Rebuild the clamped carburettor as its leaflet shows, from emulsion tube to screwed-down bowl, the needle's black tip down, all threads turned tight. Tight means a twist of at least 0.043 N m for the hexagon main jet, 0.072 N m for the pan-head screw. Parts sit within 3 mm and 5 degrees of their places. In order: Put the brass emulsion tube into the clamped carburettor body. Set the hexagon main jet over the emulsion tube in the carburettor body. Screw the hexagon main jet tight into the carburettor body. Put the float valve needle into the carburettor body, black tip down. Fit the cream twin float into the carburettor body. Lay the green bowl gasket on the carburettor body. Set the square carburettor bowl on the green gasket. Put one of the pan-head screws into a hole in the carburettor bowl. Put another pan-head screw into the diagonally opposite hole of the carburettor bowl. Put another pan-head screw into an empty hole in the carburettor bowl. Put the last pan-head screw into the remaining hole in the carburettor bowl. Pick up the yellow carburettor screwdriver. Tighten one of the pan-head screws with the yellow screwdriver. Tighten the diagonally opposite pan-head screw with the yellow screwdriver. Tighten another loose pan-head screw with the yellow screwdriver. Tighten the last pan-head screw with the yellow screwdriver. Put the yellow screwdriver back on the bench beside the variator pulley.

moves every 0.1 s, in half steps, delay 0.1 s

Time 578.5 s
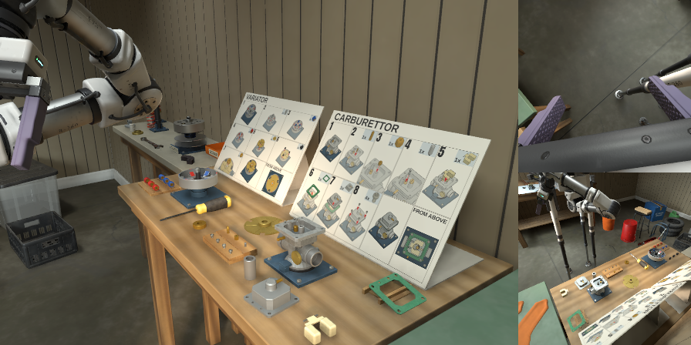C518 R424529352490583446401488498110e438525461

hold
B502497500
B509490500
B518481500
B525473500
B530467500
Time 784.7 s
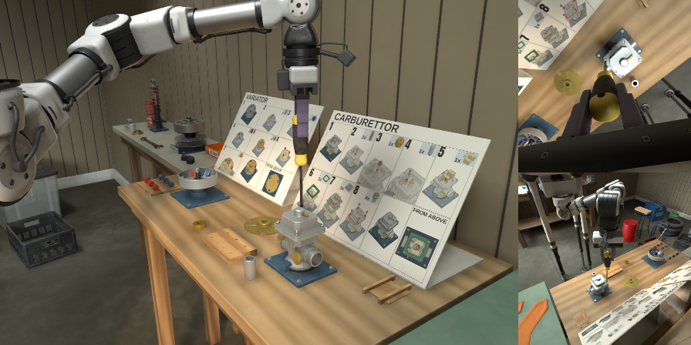C518 R520548452500600500520500402031e432503464

R498498500498386500500e500504502
R499498498498386500500
R500500498500388498500e500498500
R500500498500388498500e500502500
R500502500498392500500
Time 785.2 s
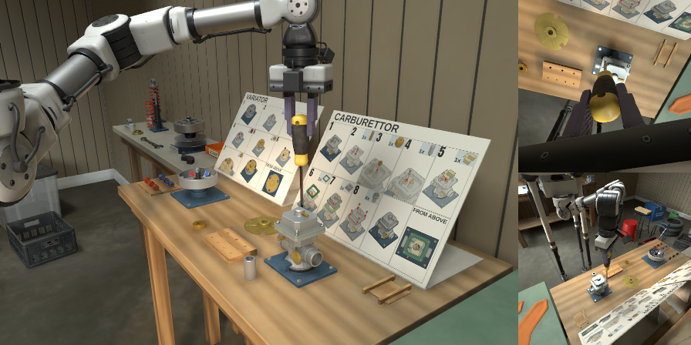C518 R520548451500600500595500468031e432503464

R500506500498418500500e501506502
R500508500500452500500e504522509
R500508500500508500500e504524509
R500504500500558500500e504520507
R500502500502590500500
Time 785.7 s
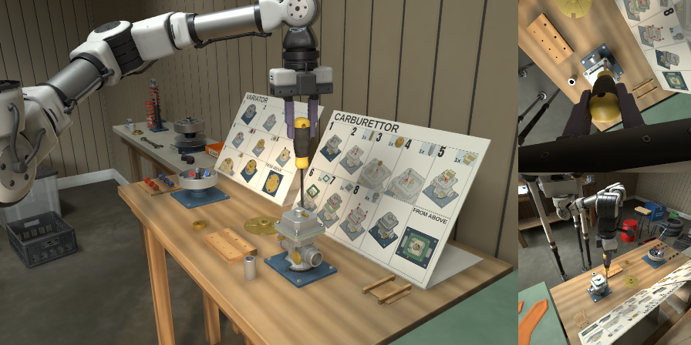C518 R520549451500600500600500506031e432506466

R500502500501606502500e503514505
R500502502500612502500
R500502502500612502500
R500502500500612502500
R502502500500612502500
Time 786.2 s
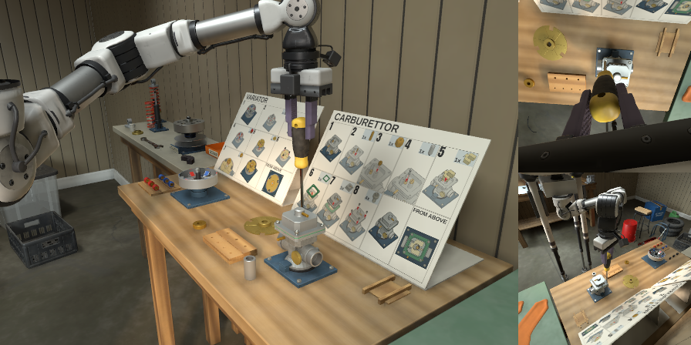C518 R520549452500600500568500427031e433510467

R502502500500612502500
R500502500500612502500e500496498
R500502500501612502500
R500502500501614502500
R502502500501614502500e504502499
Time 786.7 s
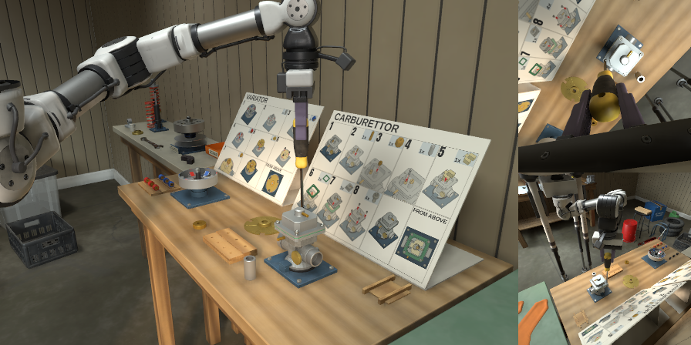C518 R520550452500600500462500408031e434513467

R502502500501612502500e503490497
R500502498501612502500
R500502498501612502500e504506501
R500502500501612502500e499492498
R500502500501612502500
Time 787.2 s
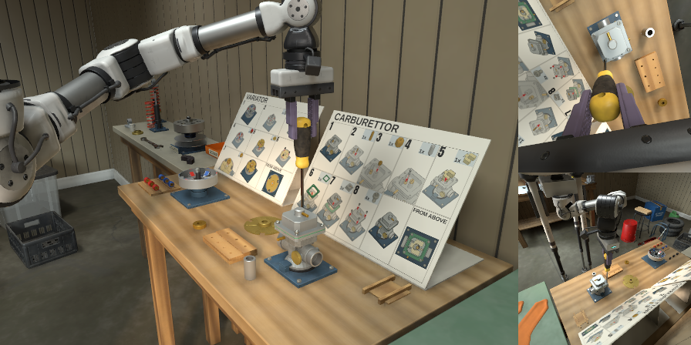C518 R520550451500600500403500476031e435513467

R500502498501612502500
R500502498501614502500e500492498
R500502500501614502500
R498502500501612502500
R498502500501612502500
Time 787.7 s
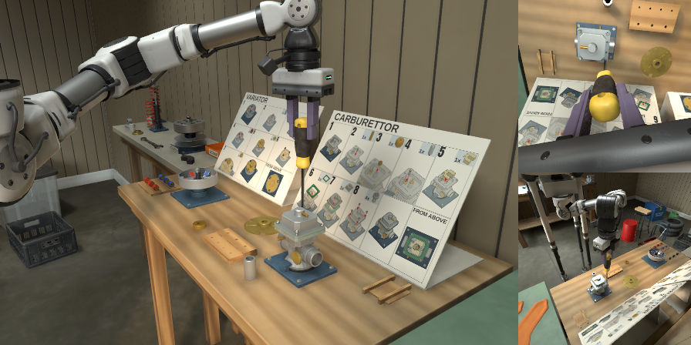C518 R520550451500600500439500579031e435514467

R498502500501602502500
R500496500500550500500
R500490500500488500500
R500490500500436500500
R500494500500404500500e491474494
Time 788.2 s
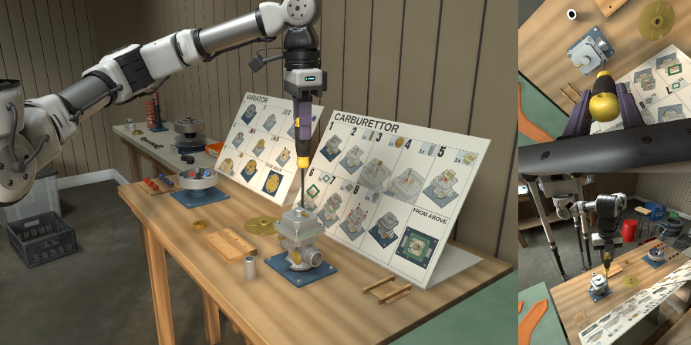C518 R520549451500600500475500597031e435514467

R501498502499390498500
R501498502499388498500
R501500502498388500500
R500500500498388500500
R500500500500386498500e495486497
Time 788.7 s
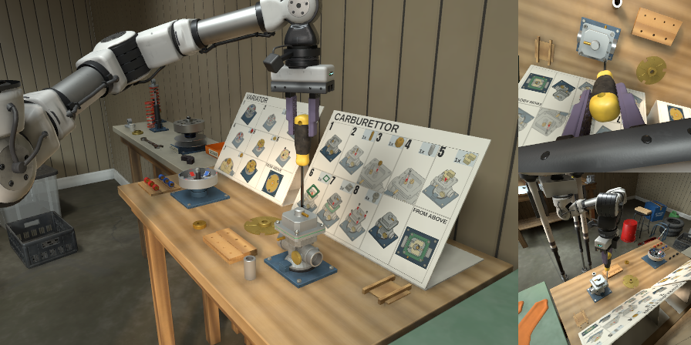C518 R521548451500600500405500531031e434508466

R500498502500386498500
R500500502499388498500
R498498501499388498500
R498498501498388500500
R498498501498388500500e498498500
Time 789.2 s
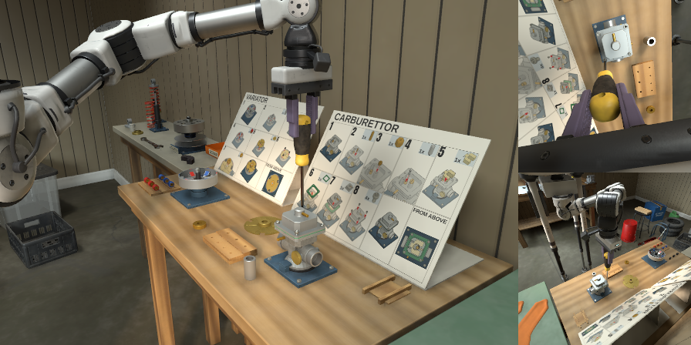C518 R520548452500600500426500433031e432502464

R500500500500388500500
R500502500500388500500e500502500
R498498500500386498500e500502502
R498500500499386498500e496500501
R498500500499388498500e500504502
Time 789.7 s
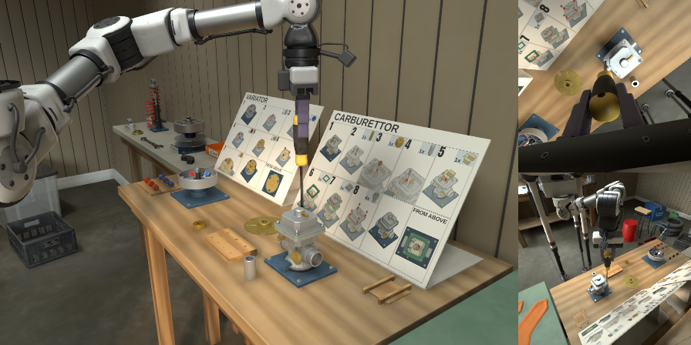C518 R520548452500600500521500402031e432503464

R498500500500388500500
R500500498500388500500e500498500
R500498498500388498500e500502502
R500500498499388498500e498498500
R500500500499392498500e500506502
